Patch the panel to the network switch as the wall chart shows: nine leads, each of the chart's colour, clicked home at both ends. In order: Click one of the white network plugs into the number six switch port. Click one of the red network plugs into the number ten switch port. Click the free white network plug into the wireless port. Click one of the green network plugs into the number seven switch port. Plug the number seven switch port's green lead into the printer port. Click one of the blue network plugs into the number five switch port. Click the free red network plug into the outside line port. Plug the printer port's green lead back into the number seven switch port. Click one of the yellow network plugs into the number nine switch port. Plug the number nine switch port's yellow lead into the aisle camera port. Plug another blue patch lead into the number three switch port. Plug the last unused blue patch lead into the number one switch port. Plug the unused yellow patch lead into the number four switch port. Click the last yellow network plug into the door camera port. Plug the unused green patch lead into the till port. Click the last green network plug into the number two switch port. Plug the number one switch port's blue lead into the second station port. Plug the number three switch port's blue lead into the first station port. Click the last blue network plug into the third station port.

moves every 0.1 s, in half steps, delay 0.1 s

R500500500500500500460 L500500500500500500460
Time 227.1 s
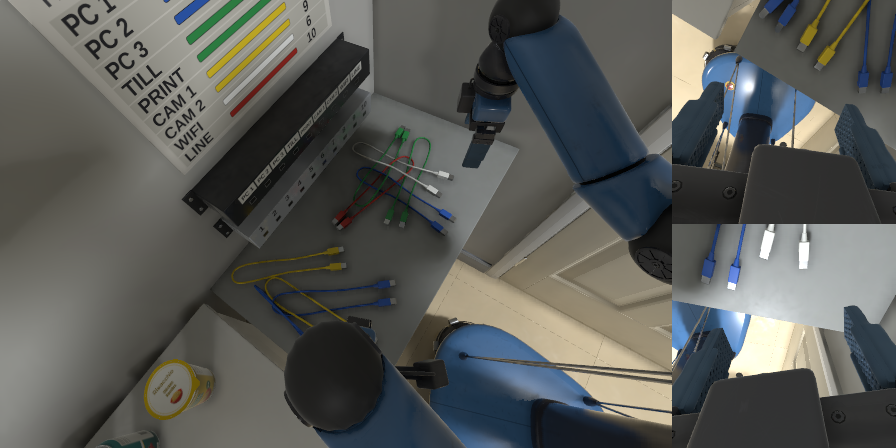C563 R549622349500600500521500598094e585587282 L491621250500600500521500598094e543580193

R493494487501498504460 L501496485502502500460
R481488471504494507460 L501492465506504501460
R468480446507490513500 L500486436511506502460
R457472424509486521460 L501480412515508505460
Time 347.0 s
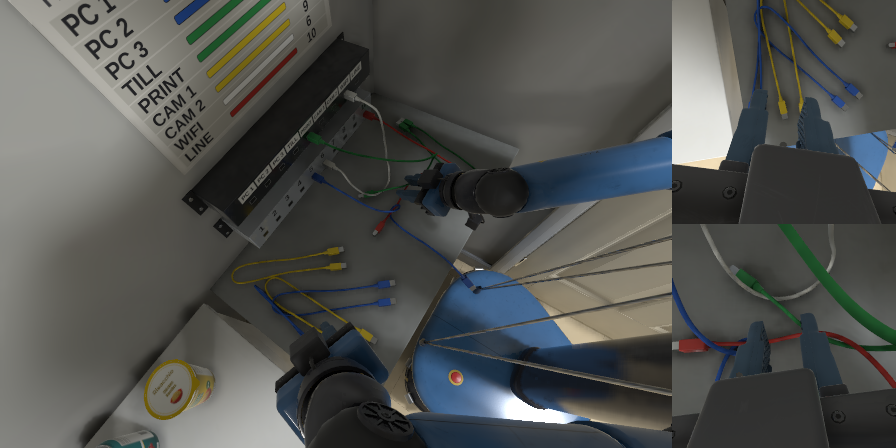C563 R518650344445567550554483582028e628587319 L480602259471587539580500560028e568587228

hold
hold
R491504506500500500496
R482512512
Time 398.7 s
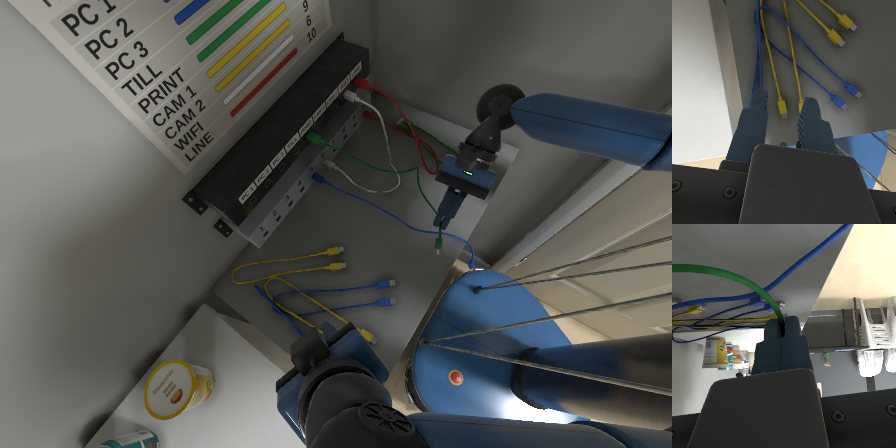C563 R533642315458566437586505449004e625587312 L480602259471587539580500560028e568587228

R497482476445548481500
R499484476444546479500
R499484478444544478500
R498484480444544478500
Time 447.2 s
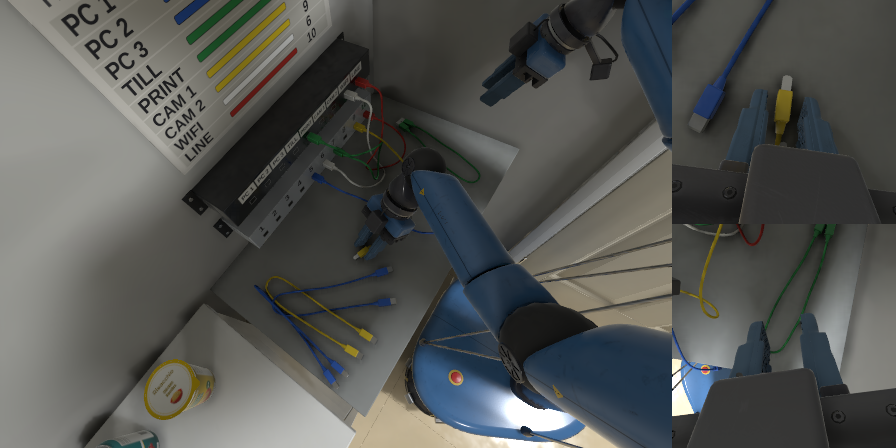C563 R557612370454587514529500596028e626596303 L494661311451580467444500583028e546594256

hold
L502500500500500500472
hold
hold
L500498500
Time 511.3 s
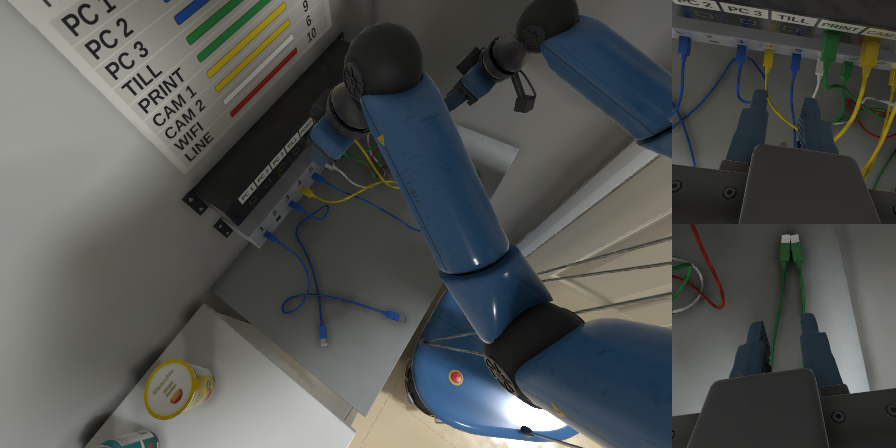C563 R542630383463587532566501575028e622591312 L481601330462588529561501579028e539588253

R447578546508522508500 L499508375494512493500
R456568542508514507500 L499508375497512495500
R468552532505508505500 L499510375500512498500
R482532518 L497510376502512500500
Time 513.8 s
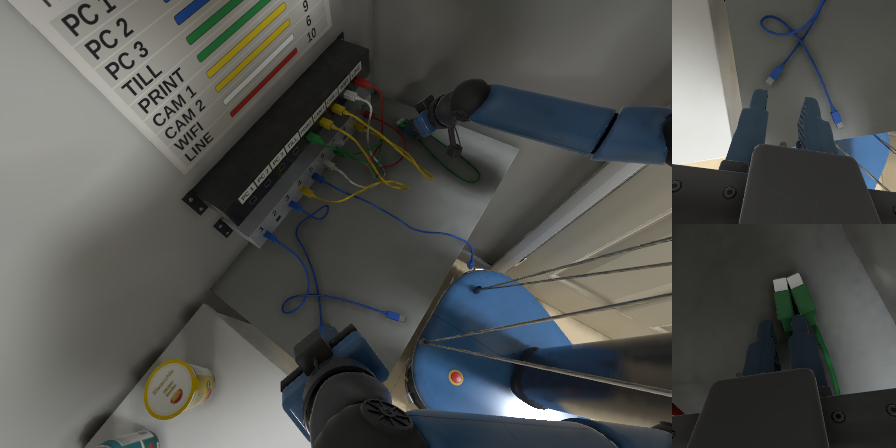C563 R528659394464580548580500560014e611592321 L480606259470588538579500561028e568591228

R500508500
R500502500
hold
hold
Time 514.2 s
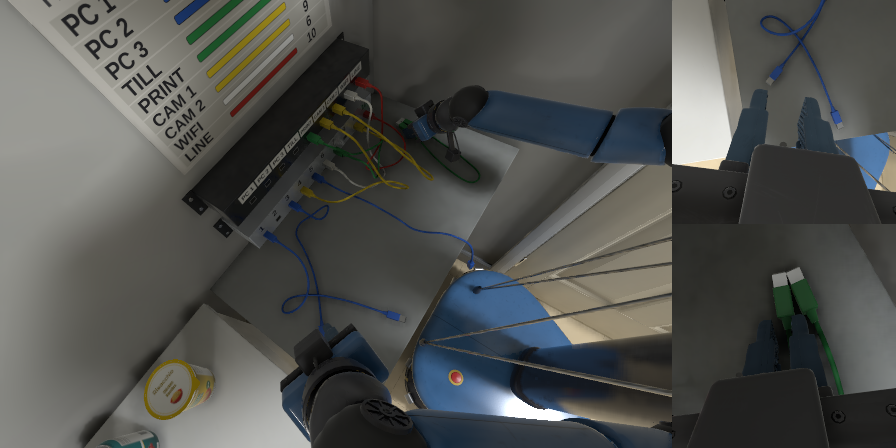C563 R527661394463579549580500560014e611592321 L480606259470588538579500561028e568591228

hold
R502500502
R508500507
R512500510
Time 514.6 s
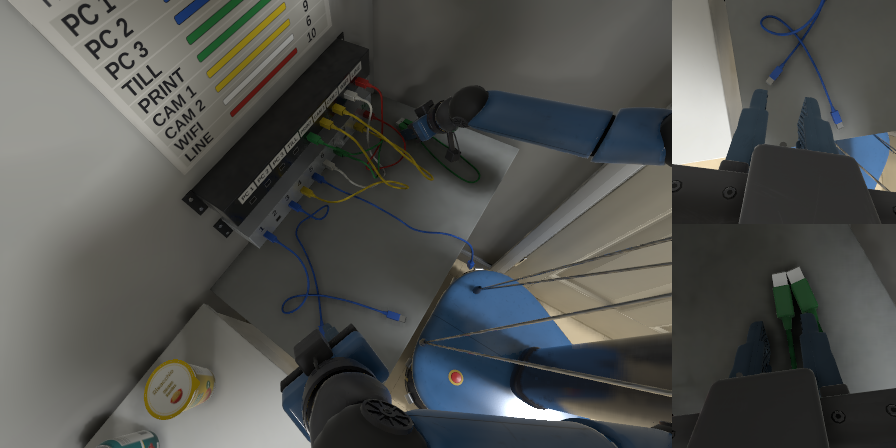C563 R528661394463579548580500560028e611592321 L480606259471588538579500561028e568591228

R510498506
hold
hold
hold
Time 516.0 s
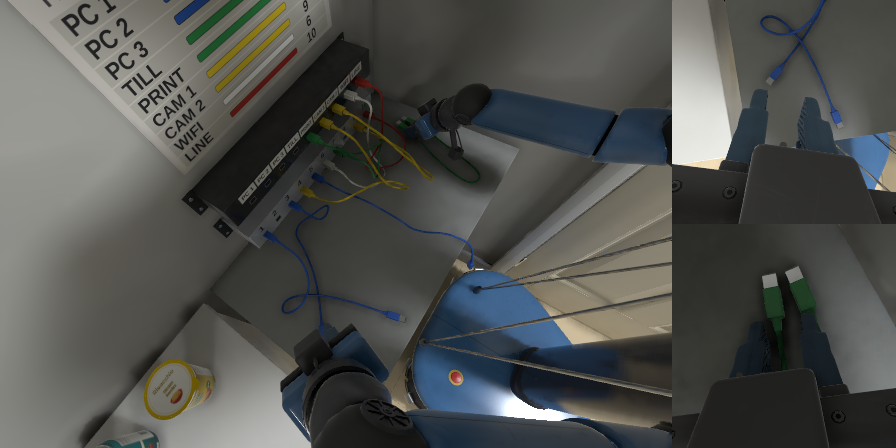C563 R529662395463579548580500560028e612592321 L480606259470588538579500561028e568591228

R487498507
R484498510502502502500
R484500512
R487500513
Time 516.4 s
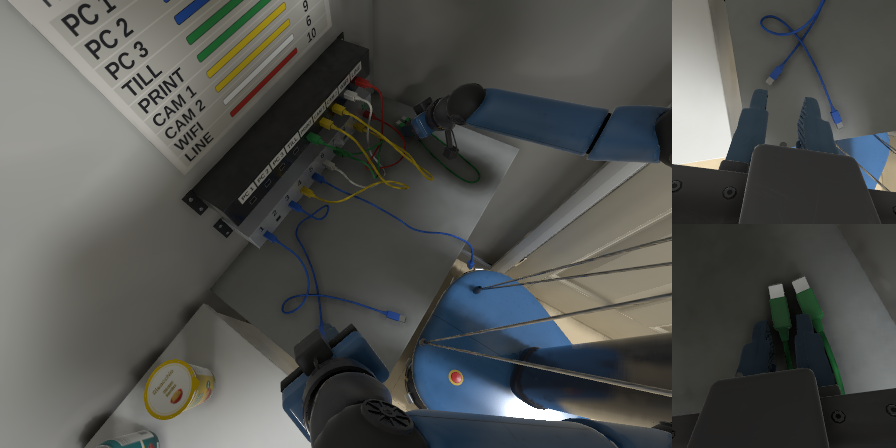C563 R527661397464579550581500559021e609592322 L480606259470588538579500561028e568591228

R490500512500502500500
R493500508
hold
hold
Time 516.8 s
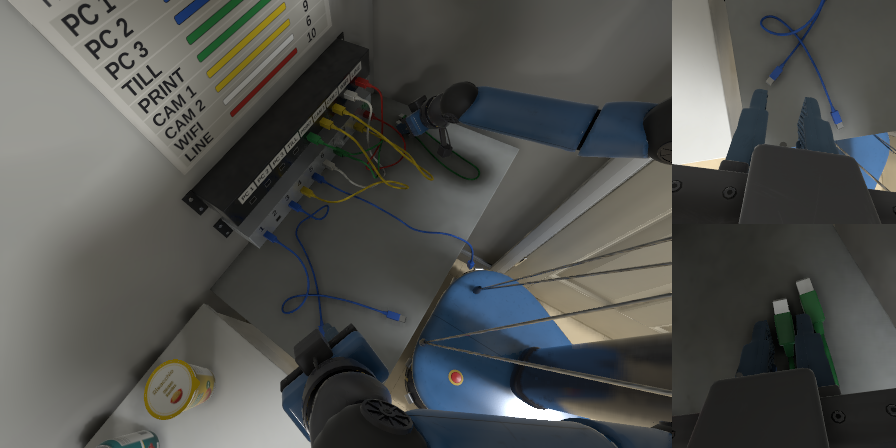C563 R524661399464578551582500558021e607591324 L480606259470588538579500561028e568591228

R500500500500500500479
hold
hold
hold
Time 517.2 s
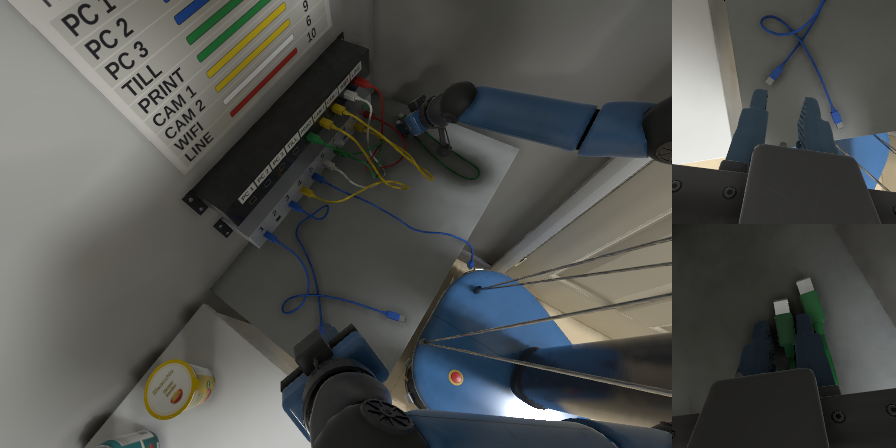C563 R524661399464579551582500558021e606591324 L480606259470588538579500561028e568591228

hold
hold
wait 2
R505482497
R512460491
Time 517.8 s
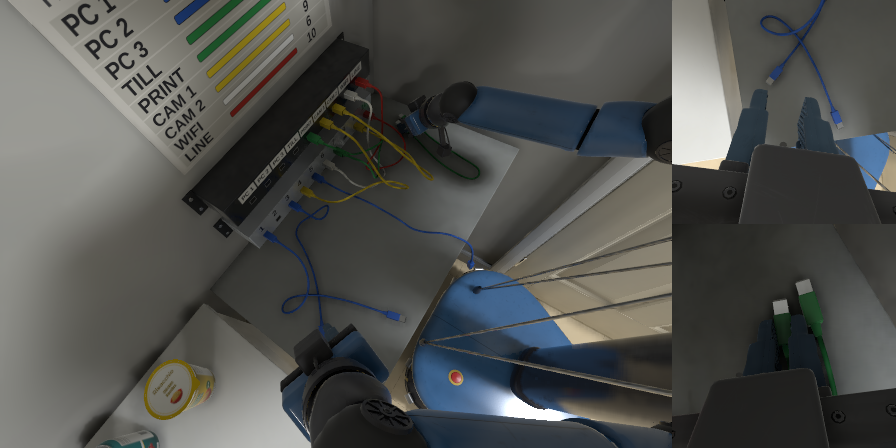C563 R524661399464579551582500558013e606591324 L480606259470588538579500561028e568591228

R520438481
R527422476502498500500
R532406470502496500500
R533398464502494498500
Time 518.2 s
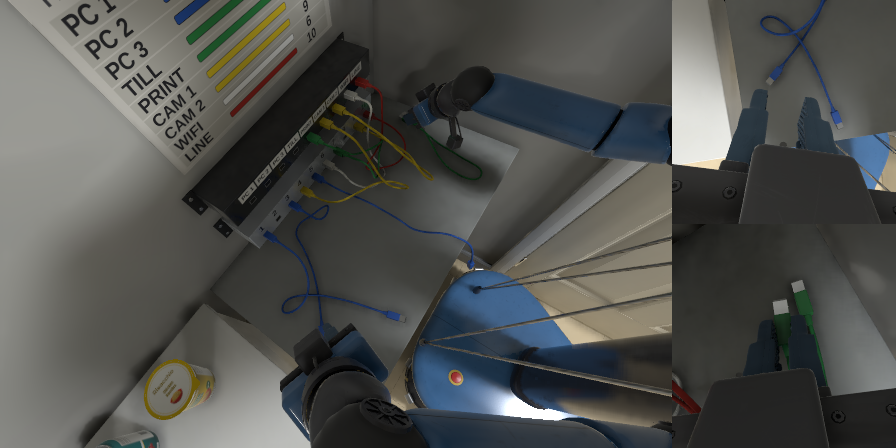C563 R528649396464578551581500558013e613592319 L480606259471588538579500561028e568591228

R525396458502492498500
R516396453502490498500
R507398447502490498500
R499400441502490498500
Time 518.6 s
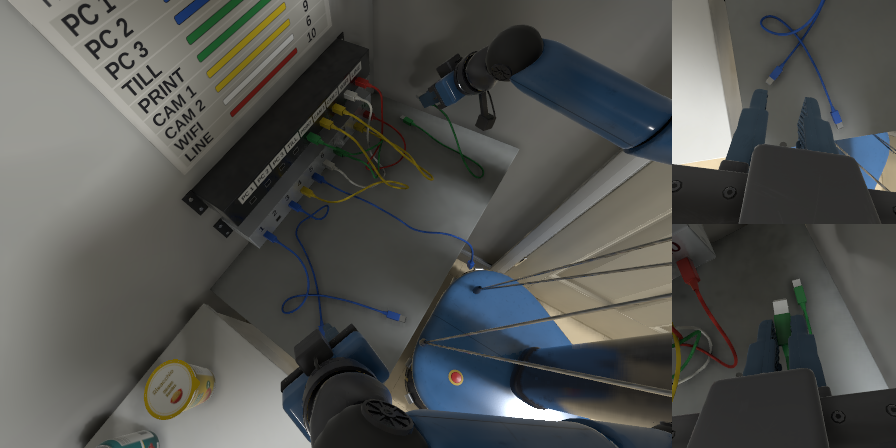C563 R534623385462578549577498564013e623591313 L480606259470588538579500561028e568591228

R490402437502490500500
R483406432502492500500
R474414426500492500500
R462422422498492500500
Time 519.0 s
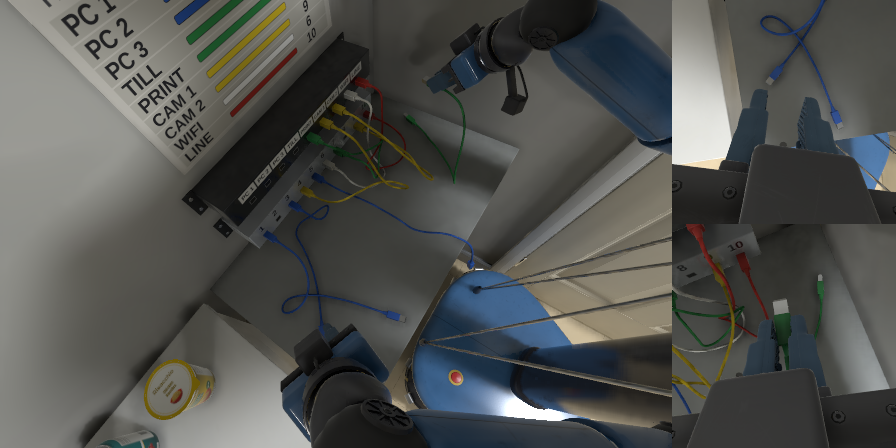C563 R533604373459577548573496568013e623591314 L480606259470588538579500561028e568591228

R451438417498492500500
R439454409498490500500
R428474407498488502500
R421492411498488502500
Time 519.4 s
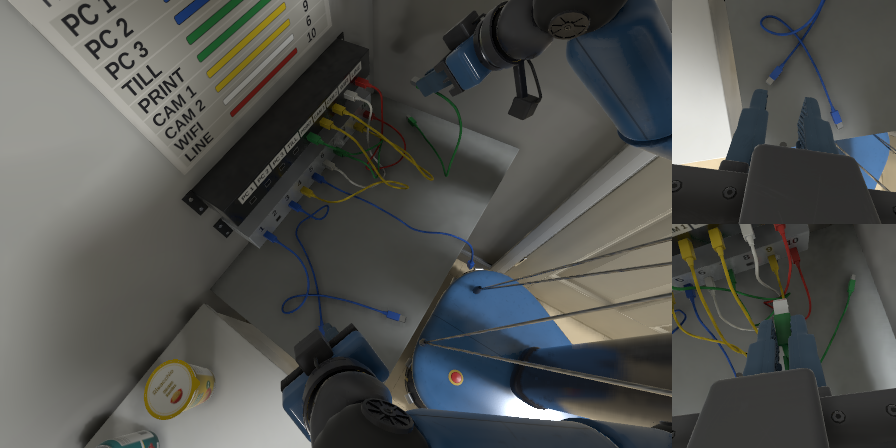C563 R523591355456578545569497573013e613592318 L480606259470588538579500561028e568591228

R414508416498490502500
R410520424498490502500
R406536443498488502500
R402550464498490502500
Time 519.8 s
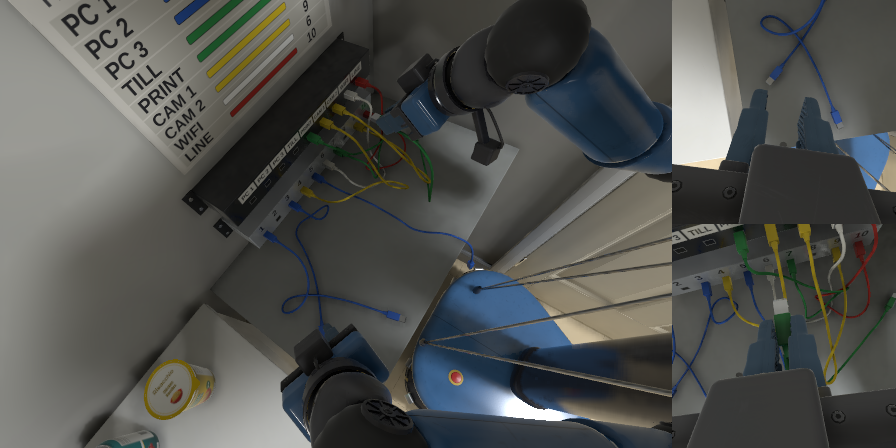C563 R505592337451577541563498578013e600591317 L480606259470588538579500561028e568591228

R403560488498492502500
R410564508498494502500
R425554523498496502500
R441538531
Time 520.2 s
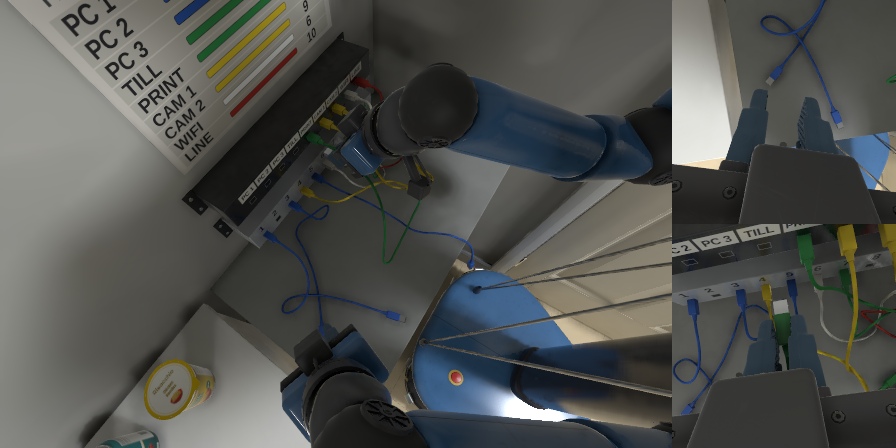C563 R484604333449577538558499581013e589588316 L480606259470588538579500561028e568591228

R455522530
R468512523
R483506514
hold
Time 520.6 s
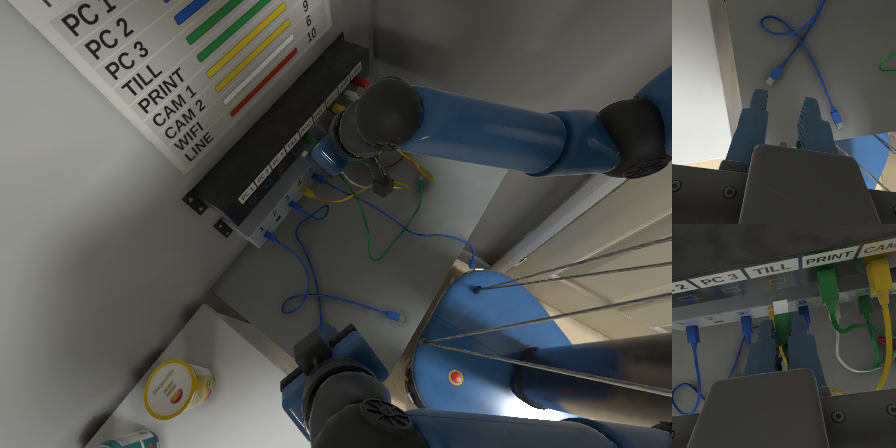C563 R474610339448577537558500582013e582586318 L480606259470588538579500561028e568591228

hold
hold
hold
hold
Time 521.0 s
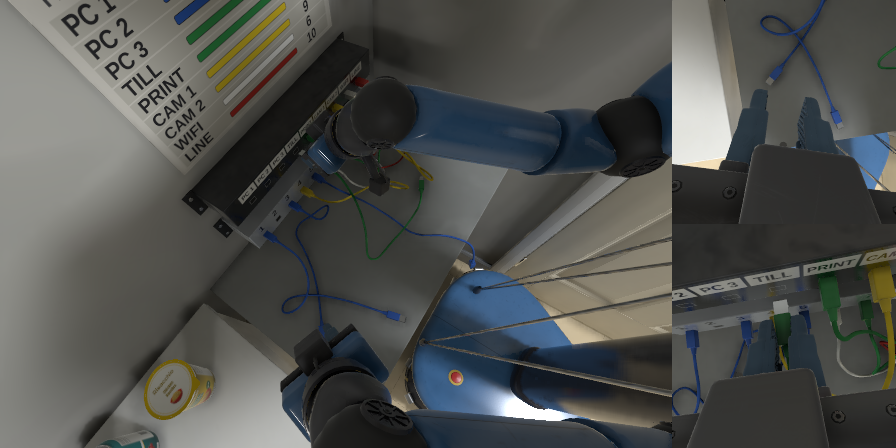C563 R473610339448577537558500582013e581585318 L480606259471588538579500561028e568591228

R495500503
R489500506
R488500509
R488500509
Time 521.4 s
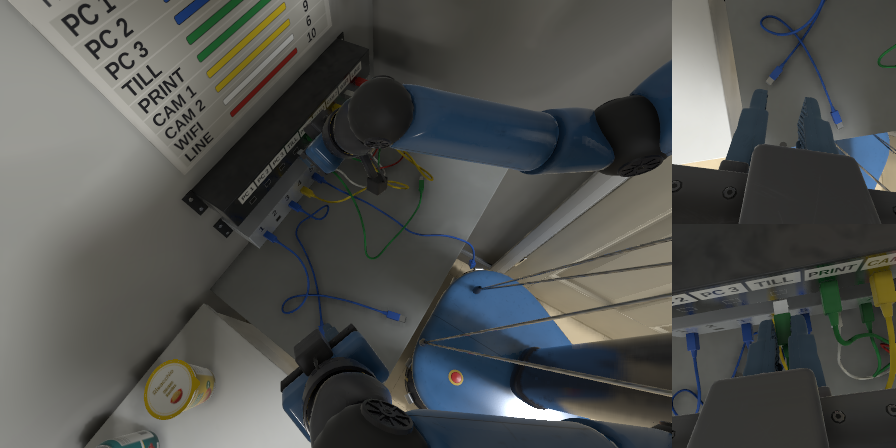C563 R472610340448577537558500582013e580585318 L480606259470588538579500561028e568591228

R486500509
R486500509
R490500508
hold
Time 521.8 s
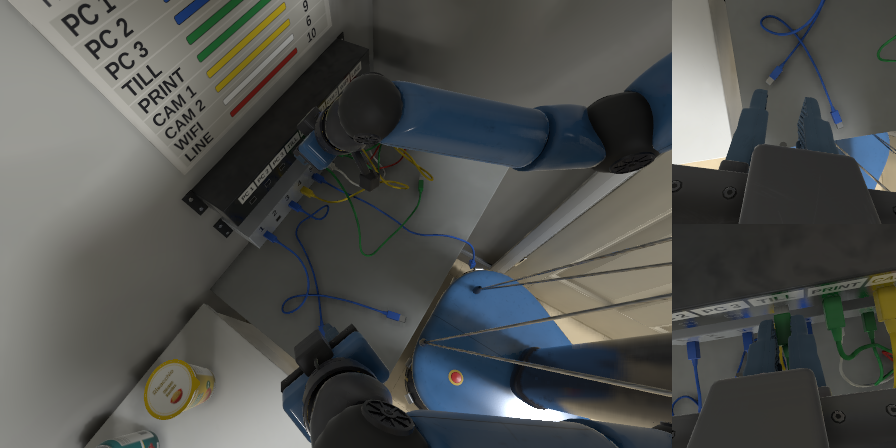C563 R470611342448577537558500582013e578584319 L480606259470588538579500561028e568591228

R495500505500500500500
L498500502
hold
hold
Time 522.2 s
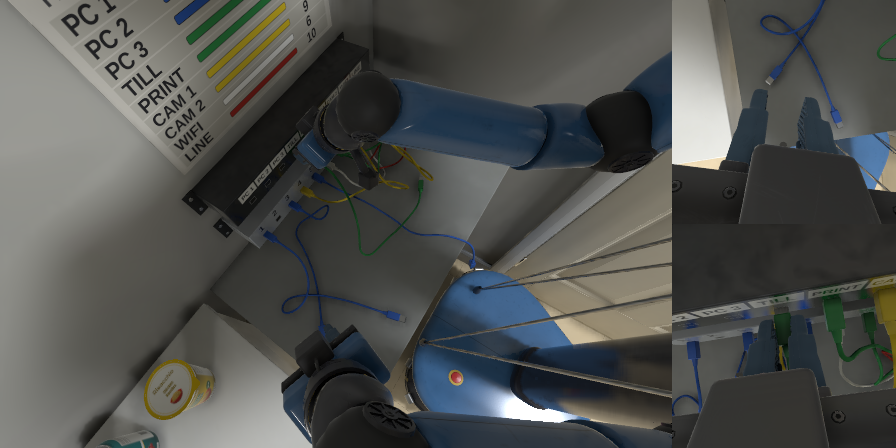C563 R469611342448577536558500582013e577584319 L480606259470588538579500561028e568591228

R492500508
R486500509
R482500512
R482500512
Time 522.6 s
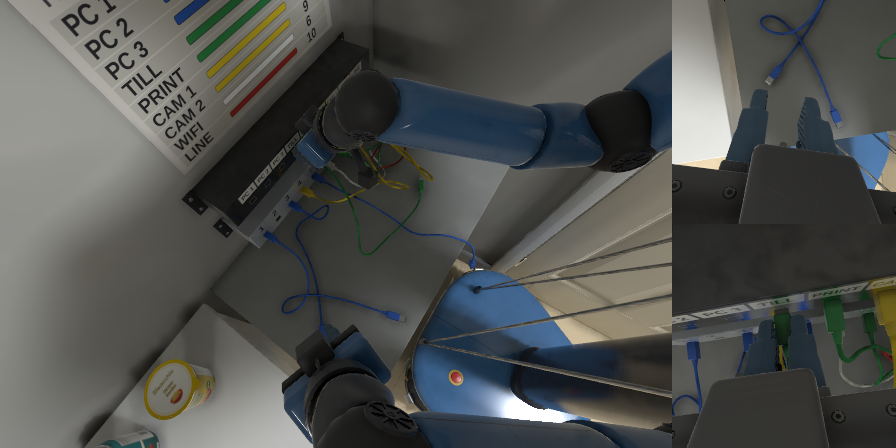C563 R469610342449578536558500582013e577583319 L480606259470587538579500561028e568591228

R486500511
hold
hold
R495500505
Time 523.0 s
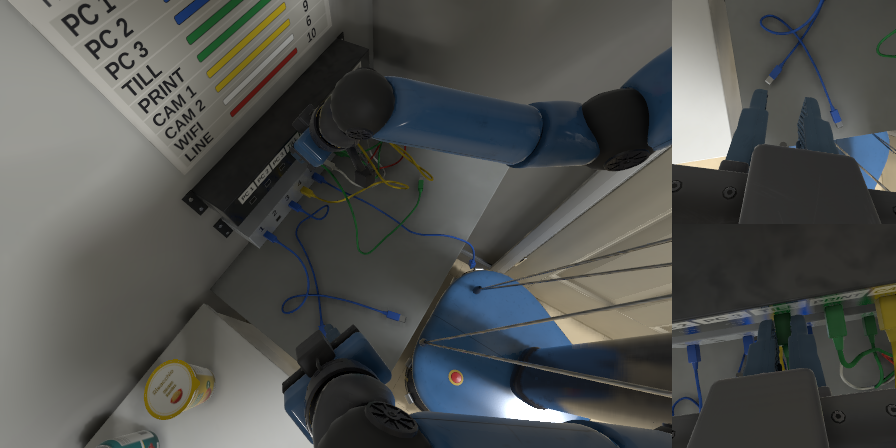C563 R468610343449578536558500582013e576583319 L480606259470587538579500561028e568591228

R500500500
R502500500
R503500497
hold
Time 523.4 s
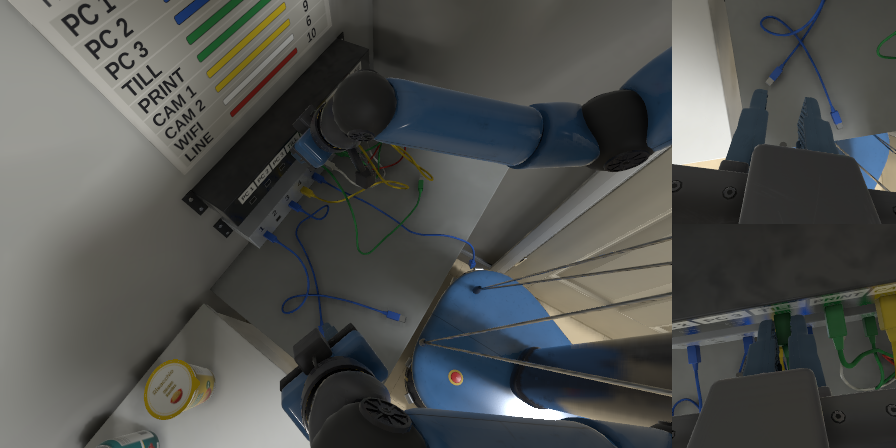C563 R468611342448577537558500582013e577584319 L480606259471588538579500561028e568591228

hold
R503500497500500500515
hold
hold
hold
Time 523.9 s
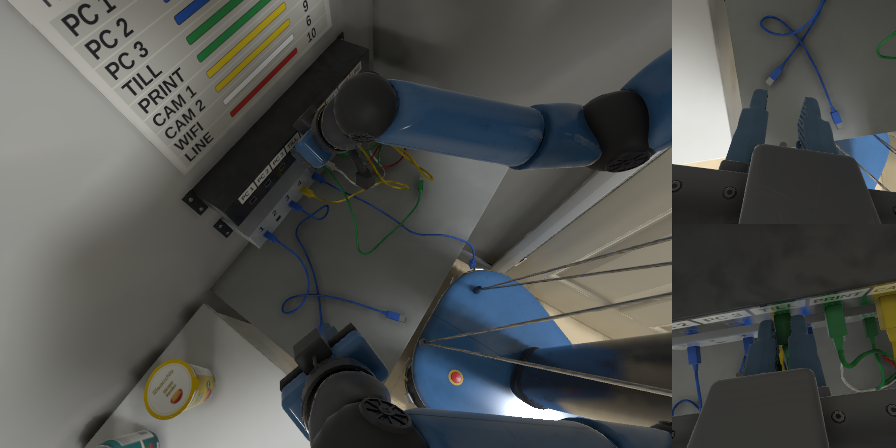C563 R468611342447577537558500582013e577584319 L480606259471588538579500561028e568591228

hold
hold
R505492497 L508504510502506502500
R512480491 L521510530505516503500
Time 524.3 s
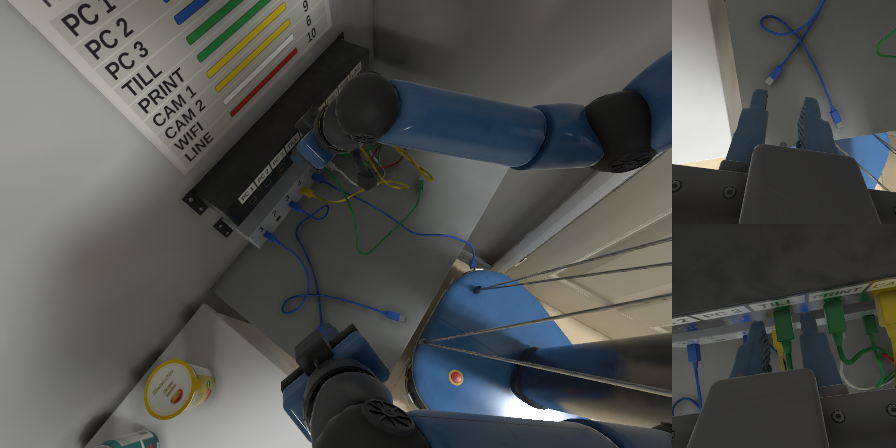C563 R469610342448577537558500582028e577584319 L480606259470587539580500560028e568591228

R526468486 L538516553509526504500
R544458484500500498500 L557522573515536505500
R569464497498498492500 L568530587518542506500
R596482520497496486500 L572534595520542508500
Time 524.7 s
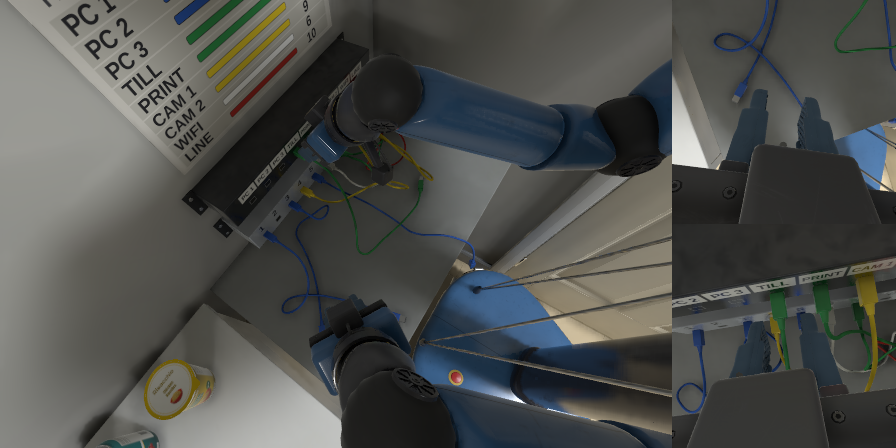C563 R479602340449578536557499582028e583586318 L491612275479582554593499537028e577589223

R612496537496494482500 L574540596522542505500
R618504544494492483500 L574544594521540504500
R617508546493490485500 L572550593521536502500
R615508547493488487500 L569554589521530502500
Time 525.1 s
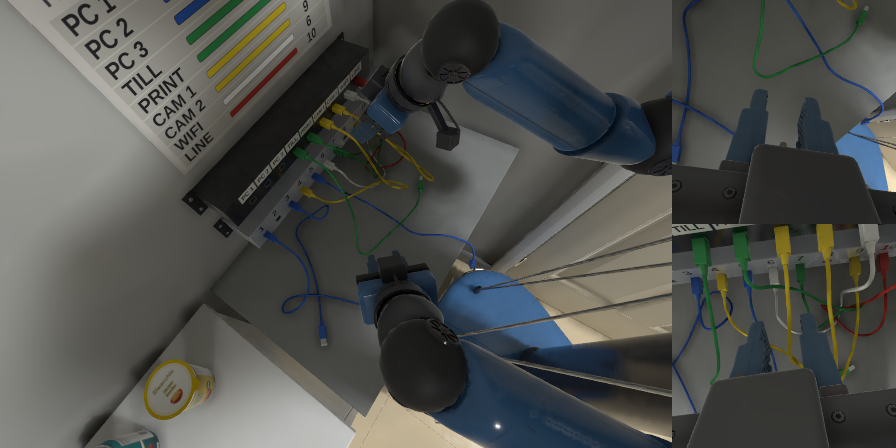C563 R504602348456585530551496586028e599590321 L507621296495572569600498509028e578587215

R617508546494488489500 L566560586519526502500
R617508546494488491500 L563566580515524501500
R615510547495486495500 L557570582512520499500
R615510548496484499500 L551572585510516500500
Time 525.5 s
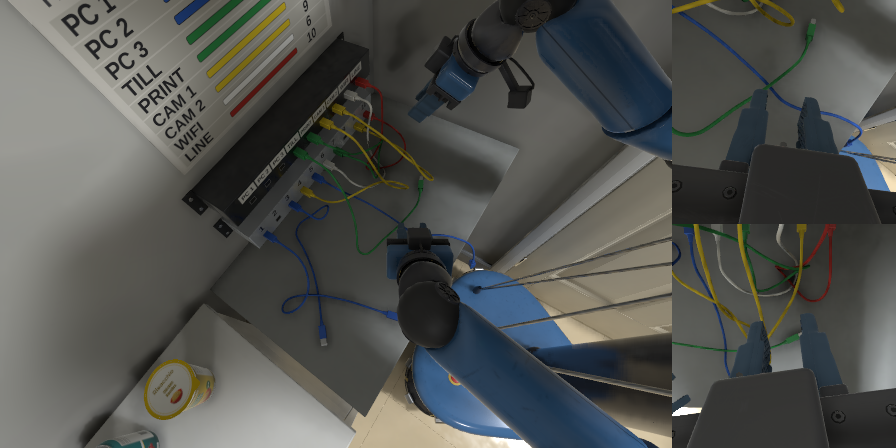C563 R526604357459588522543498590028e612592319 L519634312507565576600499492028e573588211

R611508547498484500500 L542568587506512501500
R606508544498486502500 L531564587504508499500
R591508540500488502500 L520554580502506500500
R568506532502492502500 L509540561
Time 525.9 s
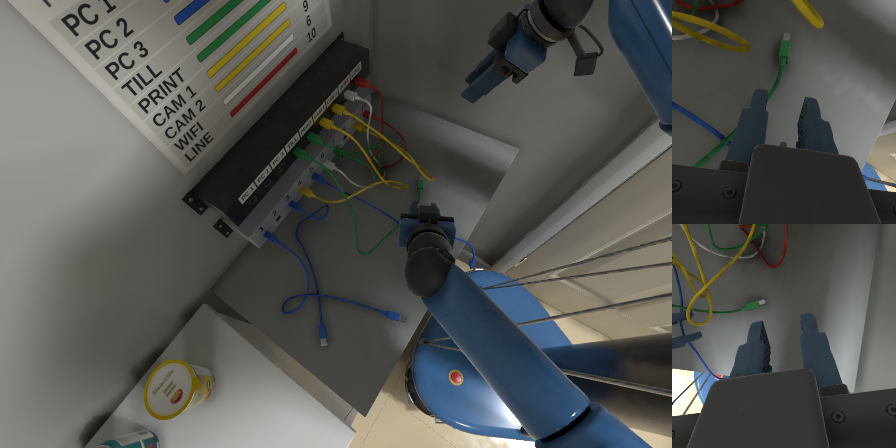C563 R549605367455588515532500595028e625591309 L528649331513561578599500484028e561591218

R543504519502494502500 L502522538
R520502508 L500508516
hold
L500500500
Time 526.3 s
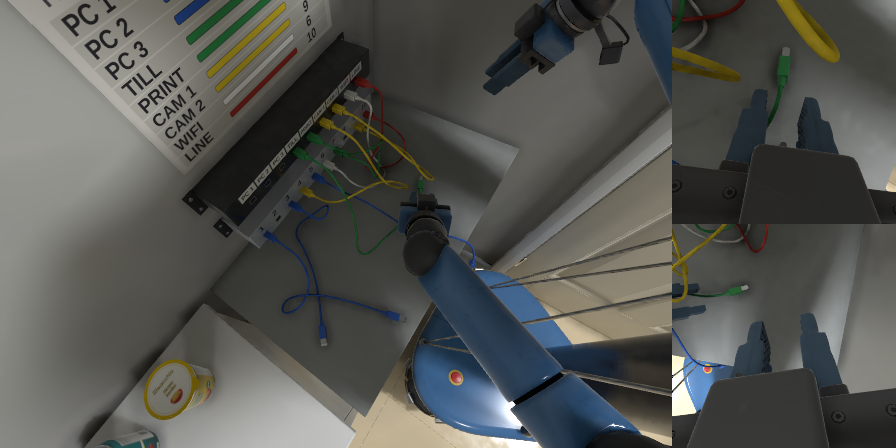C563 R557606370453587514528500596028e625590303 L528653338514561578599500483028e556592225

hold
L499500506
L502502518
L505506534500502500500
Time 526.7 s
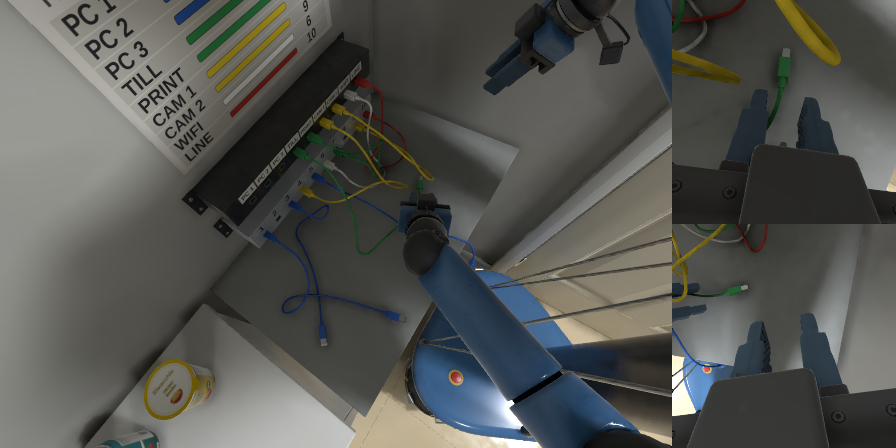C563 R557606370454587514529499596028e625590303 L528653339513561578599500483028e555592226

L506508546
L506512548498502500500
L507520539
L504522528
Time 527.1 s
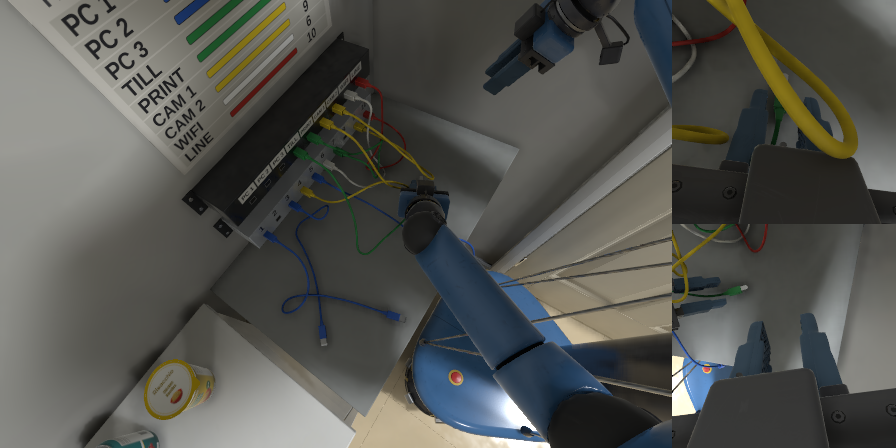C563 R557606370454587514529499596028e625590303 L530656349515562577598500482028e552592234

L503522514
L501516504
L500508498
hold
